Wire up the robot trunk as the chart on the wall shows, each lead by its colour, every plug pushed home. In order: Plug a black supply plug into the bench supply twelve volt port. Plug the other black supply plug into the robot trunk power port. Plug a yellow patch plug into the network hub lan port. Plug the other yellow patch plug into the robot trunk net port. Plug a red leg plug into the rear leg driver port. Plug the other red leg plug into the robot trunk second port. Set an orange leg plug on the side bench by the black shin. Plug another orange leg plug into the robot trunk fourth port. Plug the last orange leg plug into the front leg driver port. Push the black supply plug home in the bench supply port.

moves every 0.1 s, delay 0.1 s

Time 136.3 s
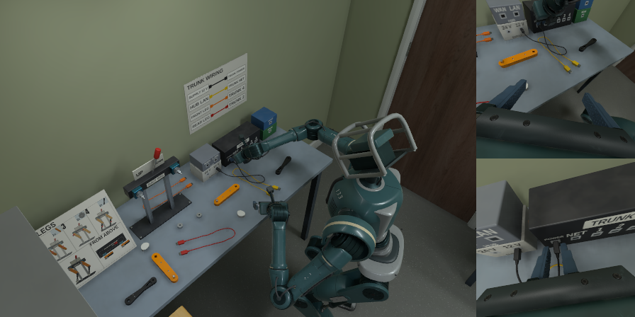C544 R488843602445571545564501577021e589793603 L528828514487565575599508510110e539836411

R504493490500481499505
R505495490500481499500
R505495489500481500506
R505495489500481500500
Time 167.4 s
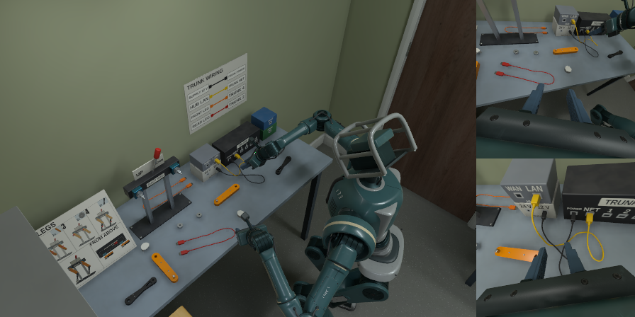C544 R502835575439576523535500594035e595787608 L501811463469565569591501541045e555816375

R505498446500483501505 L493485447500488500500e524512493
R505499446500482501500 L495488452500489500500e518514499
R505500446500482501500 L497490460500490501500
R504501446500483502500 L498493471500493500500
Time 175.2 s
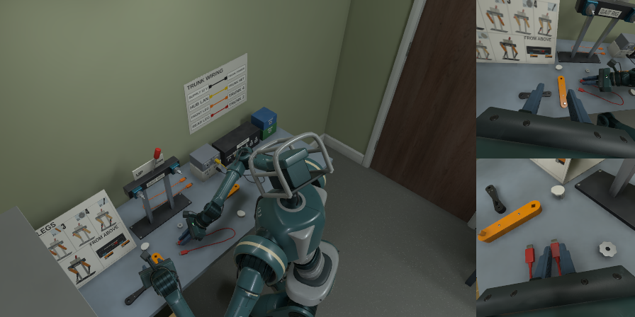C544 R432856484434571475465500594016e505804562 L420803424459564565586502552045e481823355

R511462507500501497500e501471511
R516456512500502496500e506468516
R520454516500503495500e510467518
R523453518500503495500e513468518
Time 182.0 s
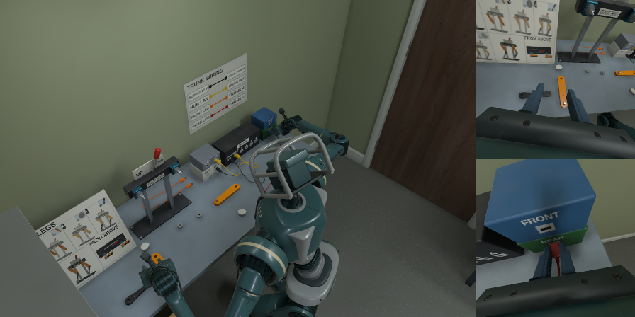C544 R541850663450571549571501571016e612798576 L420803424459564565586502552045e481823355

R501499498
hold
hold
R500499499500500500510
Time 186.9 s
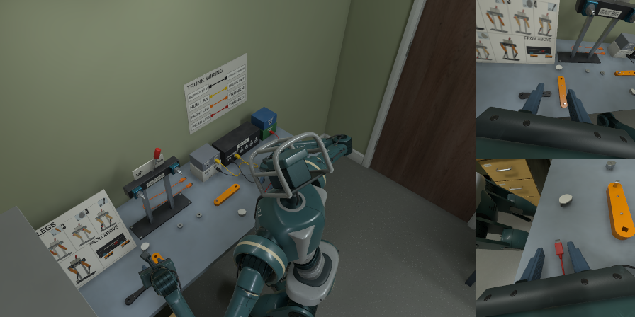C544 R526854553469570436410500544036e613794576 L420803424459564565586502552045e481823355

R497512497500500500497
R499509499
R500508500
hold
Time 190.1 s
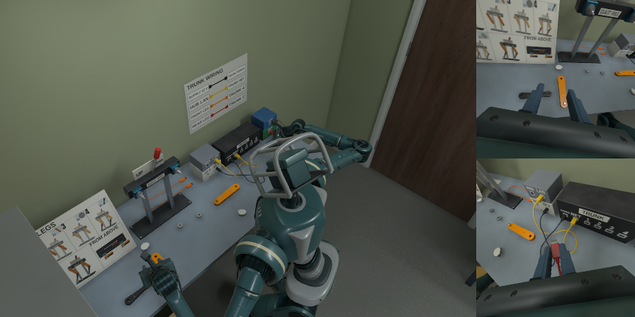C544 R525822597428569507512503599016e630788557 L420803424459564565586502552045e481823355

R491520526501520499500
R490523526501520499500
R490524527501519499500
R491526526500519499500
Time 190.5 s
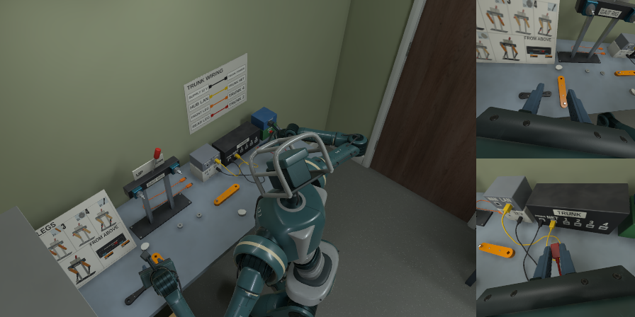C544 R520832609434570527540501592016e625784565 L420803424459564565586502552045e481823355

R491526525500520499500
R491526523501519499500
R490526521501517499500
R491524518501514499500
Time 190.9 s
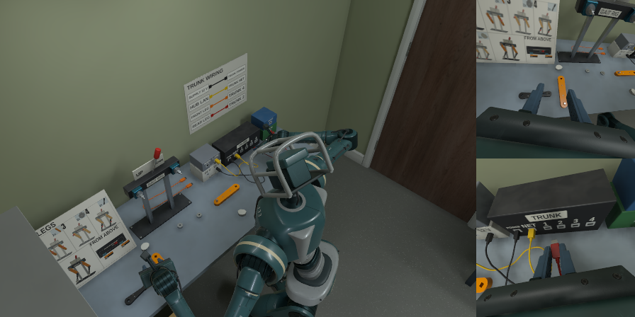C544 R516843619445571544563501578016e616786574 L420803424459564565586502552045e481823355

R490520515500509500500
R492515512500505500500
R493511509
R496506504
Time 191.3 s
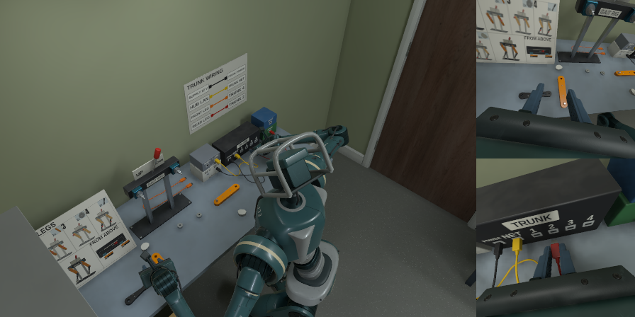C544 R512850625449571549570500572016e609786580 L420803424459564565586502552045e481823355

hold
R500500500
hold
R499500501
R497499503
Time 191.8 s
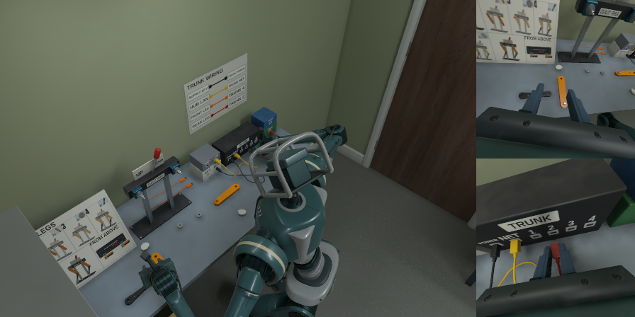C544 R512851625449571549570500572016e608786580 L420803424459564565586502552045e481823355

R495499506500500501500
R494500507
R494500506
R495500506
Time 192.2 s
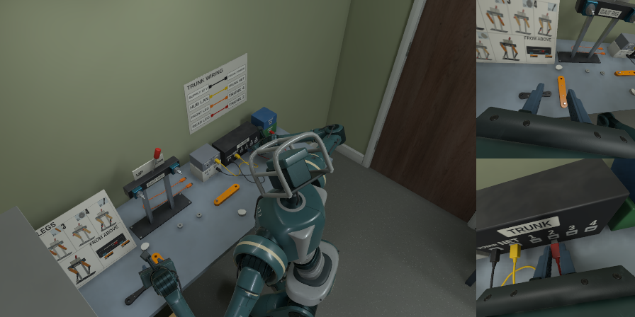C544 R510851627449570549570501572016e606786582 L420803424459564565586502552045e481823355

R495500505
R494501506
R493501507
R492501508
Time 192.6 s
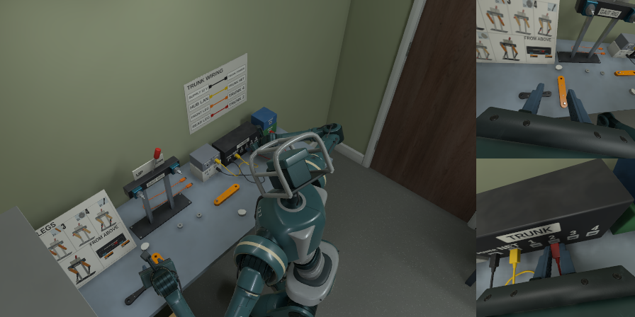C544 R508850629449571549570501572016e604786583 L420803424459564565586502552045e481823355

R491501510
R493500508
R494501507
R497501503
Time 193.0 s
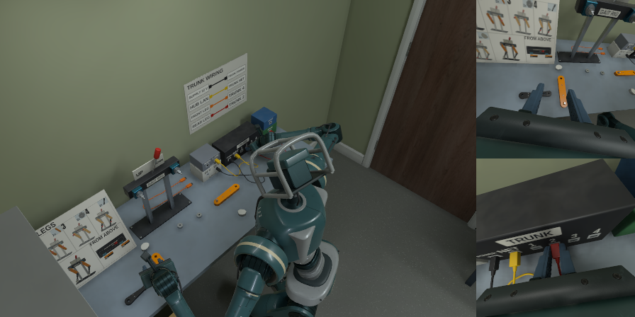C544 R507850629450572548570501571016e603786584 L420803424459564565586502552045e481823355

R501501500
R501501499
R501500499
hold
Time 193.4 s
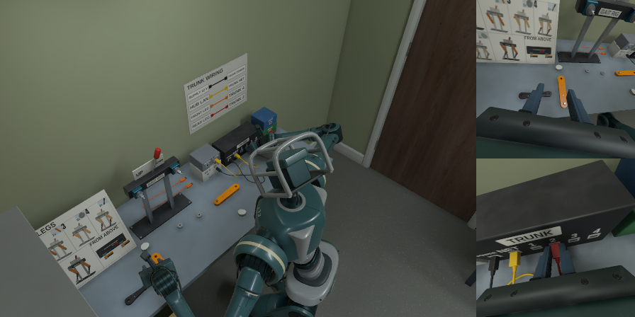C544 R508851629449570549570501572016e604786583 L420803424459564565586502552045e481823355

hold
R501500499500500500510
R501500499500500500509
hold
hold
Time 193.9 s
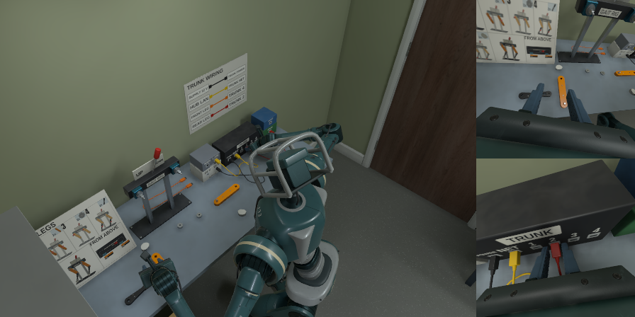C544 R508851629449570549570501572025e604786583 L420803424459564565586502552045e481823355

R501497499
R504490497e508504494
R502482490500498499500
R495476481498494498500
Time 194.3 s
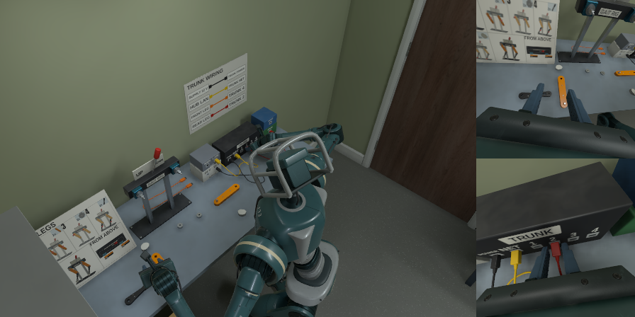C544 R509848628449570549570501572025e607787581 L420803424459564565586502552045e481823355

R486474472496490498503
R478476464495487497500
R473477459494485496504
R470477459494484495500
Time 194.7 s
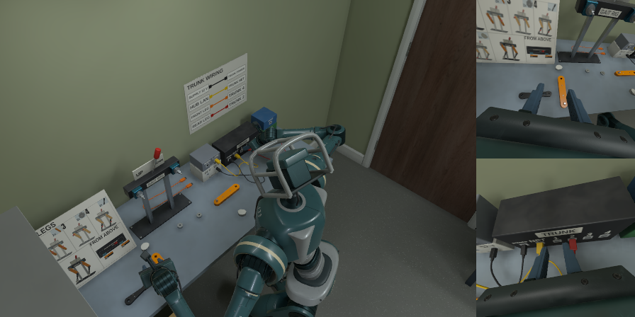C544 R502837614445575536557503582032e605786583 L420803424459564565586502552045e481823355

R470478460494483495503
R469480459495483495500
R469484458495483494500
R468487457495483494500
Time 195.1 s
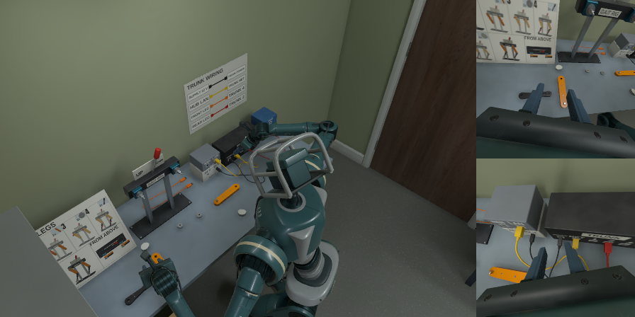C544 R489828597444581516535506593035e593784589 L420803424459564565586502552045e481823355

R469490457495484494505e459490512
R469493457495484494500e456489510
R469497458496483494500e455490508
R468501462496483494500e451490504
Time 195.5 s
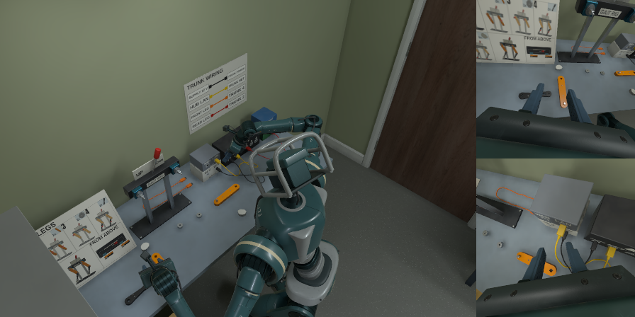C544 R475824578451587497512511599040e573780594 L420803424459564565586502552045e481823355

R468504467496483494504e451491501
R468506473497483493500e450497498
R468509480498483493500e451500495
R468512488498484493500e453502492
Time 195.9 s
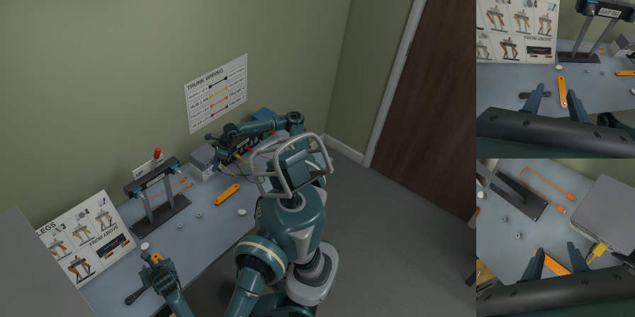C544 R461826564463591481488516598044e552778593 L420803424459564565586502552045e481823355

R468513497499484493505e452502488
R469513504501483493500
R471514509502483493500
R473515513504484494500
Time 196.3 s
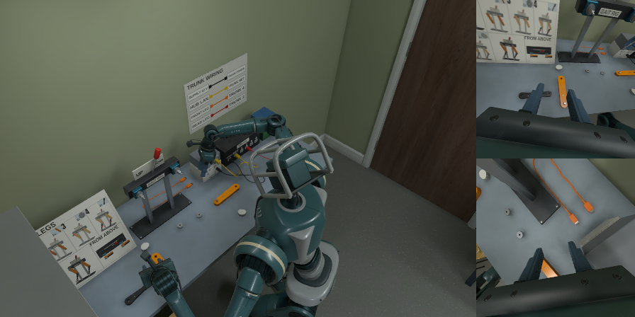C544 R447831563479594473465519592049e531779586 L420803424459564565586502552045e481823355

R476517514506484494500
R479518512507484494500
R483517509508485495500
R487517505510485496500
